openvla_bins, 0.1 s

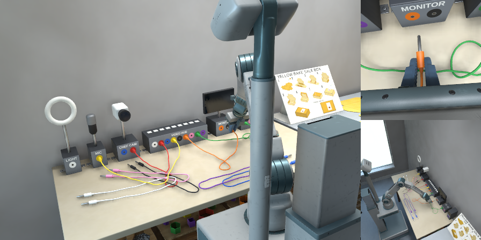R 266 48 1626, -13 66 74, 92 -19 33, 12. Base. Camera 703, -6 -93 -35

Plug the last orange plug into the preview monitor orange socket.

125 131 133 128 126 127 0 128 128 128
